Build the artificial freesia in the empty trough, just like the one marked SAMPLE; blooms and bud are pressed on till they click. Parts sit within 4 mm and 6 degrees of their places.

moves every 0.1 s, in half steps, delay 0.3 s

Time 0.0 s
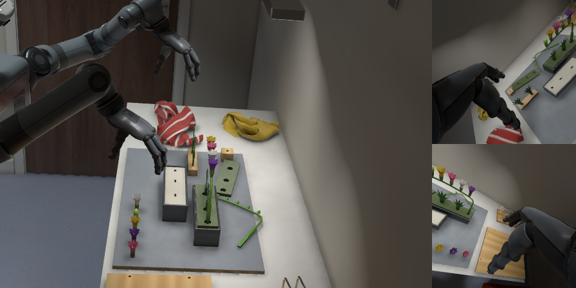C529 R470688575500600499598500481096t517487622i529606624m506607625r482607621e380678532 L485687708500600501402500518096t517513622i529394623m506393625r482393621e414693768

hold
R500496500 L500494500
R500484500e500484500 L500484500e500484500
R500468500e500468500 L500470500e499468502
R497454501e500458500 L500456500e500458500
R497446501e504456502 L497446501e504454497
R500452500e502456501 L498450499e504456497
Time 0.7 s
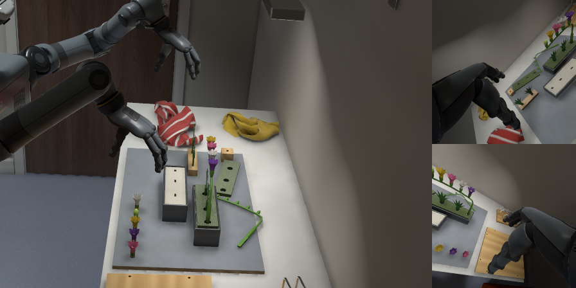C529 R470686575500600500598500481096t517487622i529606624m506607625r482607621e380676532 L485685708500600501402500518096t517513622i529394623m506393625r482393621e414692768

R500458500e500456500 L500456500e500458500
R500458500e500456500 L500458500e500456500
R500456500e500456500 L500458500e500456500
R500458500e500458500 L500458500e499458502
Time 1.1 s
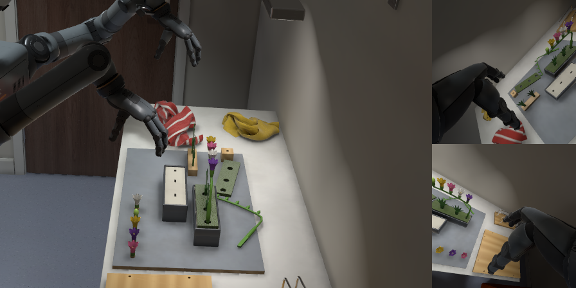C529 R470675575500600500598500482096t517487622i529606624m506607625r482607621e381667533 L485674708500600500402500518096t517513622i529394623m506393625r482393621e415682768

R500460500e498460499 L500460500e499460502
R500462500e498460499 L500462500e499462502
R500470500e496462498 L500470500e496464503
R500484500e496474498 L498484499e495476504
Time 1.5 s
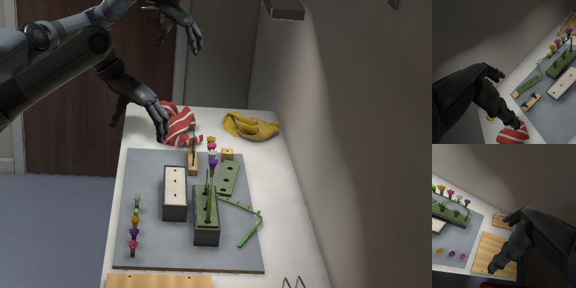C529 R470666575500600500598500481096t517487622i529606624m506607625r482607621e381658533 L485665708500600501402500518096t517513622i529394623m506393625r482393621e415673768

hold
hold
L502498501
R500498500
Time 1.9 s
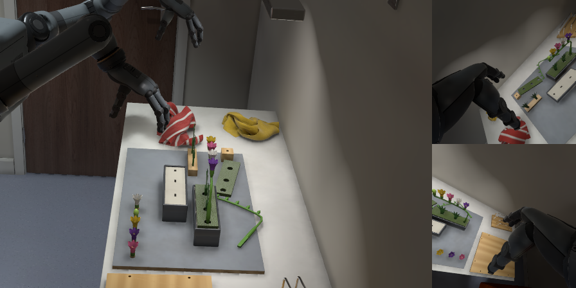C529 R470661575500600499598500481096t517487622i529606623m506607625r482607621e380650532 L485660708500600501402500518096t517513622i529394623m506393625r482393621e414666768

hold
B505500500
B516500500
B531500500
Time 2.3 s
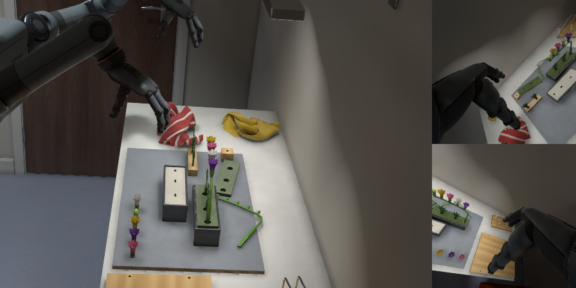C529 R470661575500600500598500481096t517487622i529606623m506607625r482607621e380650532 L485660708500600501402500518096t517513622i529394623m506393625r482393621e414666768

B544500500
B553500500
B555500500
B551500501
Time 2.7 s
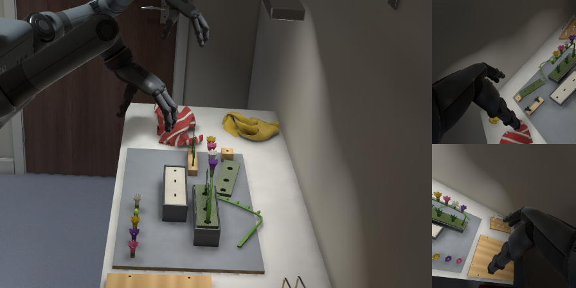C529 R477660574501600499598499481096t517487622i529606624m506607625r482607621e387650531 L492659706501600500402501518096t517513622i529394623m506393625r482393621e420666767

B542500501
B529500500
B514500500
hold
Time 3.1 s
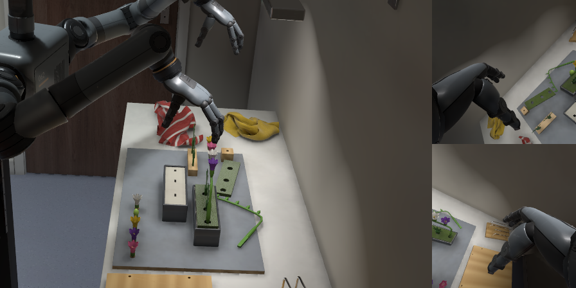C529 R503662569499600500598501482096t517487622i529606623m506607625r482607621e409650527 L518661702499600501402499518096t517513622i529394623m506393625r482393621e443666763

hold
hold
hold
hold
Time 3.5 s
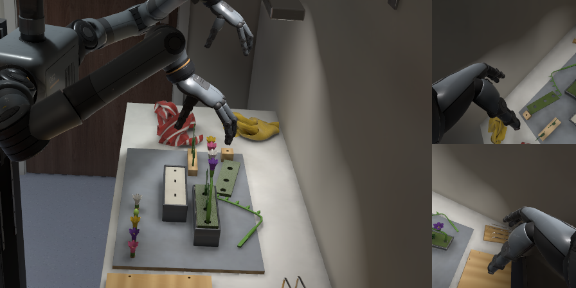C529 R507661568500600500598500482096t517487622i529606623m506607625r482607621e417650526 L522660701500600501402500518096t517513622i529394623m506393625r482393621e450666762

hold
hold
hold
hold
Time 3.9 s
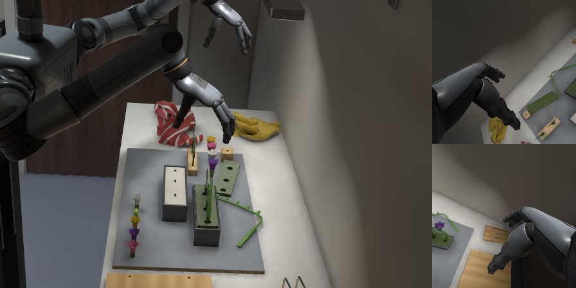C529 R507661568500600500598500482096t517487622i529606623m506607625r482607621e417650526 L522660701500600501402500518096t517513622i529394623m506393625r482393621e450666762

hold
hold
Lr501516502
Lr504543493
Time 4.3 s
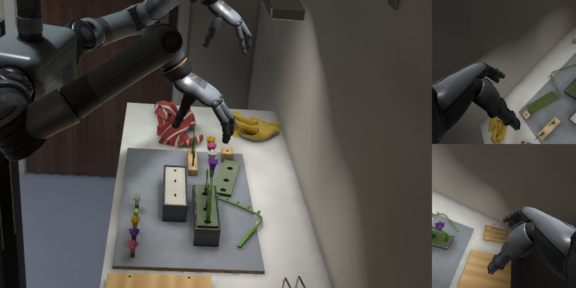C529 R506661568500600499598500482096t517487622i529606623m506607625r482607621e417650526 L521660701500600501402500518096t517513622i529394623m506393625r482393621e450666762

Lr505561466
Lr503546449
Lr501521460
hold
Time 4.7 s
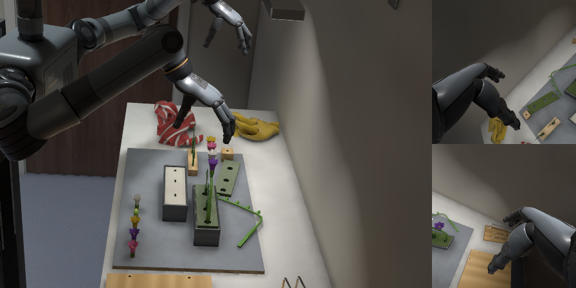C529 R507661568500600500598500482096t517487622i529606623m506607625r482607621e417650526 L521660701500600501402500518096t517513622i529394623m506393625r485426618e450666762

Lr500501493
L500502500t500499501i500501501m500502500r500499495
L502518496500504500500t500493502i499507501m500507500
L505540494500510500500t500489502i499511501m500512500
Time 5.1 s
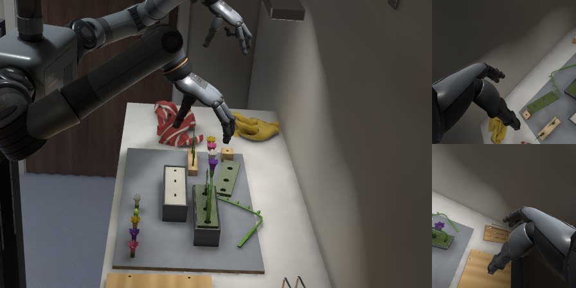C529 R507661568500600500598500482096t517487622i529606623m506607625r482607621e417650526 L521660701500600501402500518096t517513622i529394623m506393625r487461571e450666762

L512566490500528500500i499507500m500512500
L514582487500546500500i500505500m500505500
L514584487500558500500t500497500i500503500m500503500
L513574489500564500500t500497499
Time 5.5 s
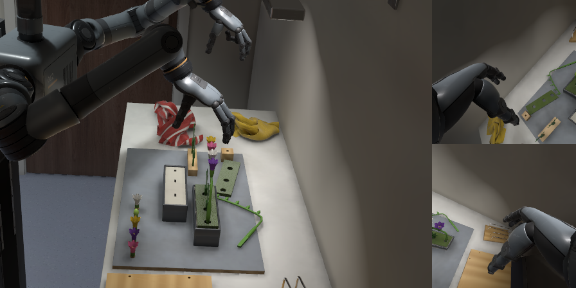C529 R506661568500600500598500482096t517487622i529606623m506607625r482607621e417650526 L522666700500600501403500524085t517504624i528404625m506403625r487459567e449668762

L510566489500566500500t500494501i500504501m500504500r500500499
L508560488500566500500t499500500i500501500m500501500
L507556490500564500500t500501500
L509552491500566500500t500501499
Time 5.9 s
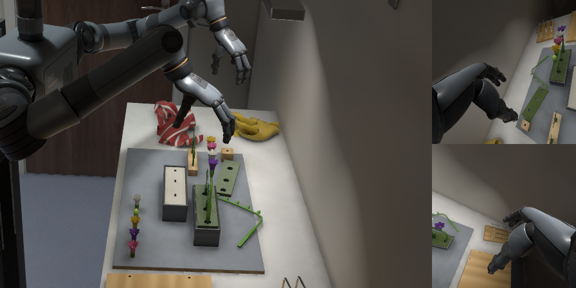C529 R506661568500600500598500482096t517487622i529606623m506607625r482607621e417650526 L525682697500600501422499563075t517499624i528407625m506407625r487459567e447678762

L508550493500566500500m500499500r500500501
L506550492500566500500
L504548493500564500500
L504546493500564500500
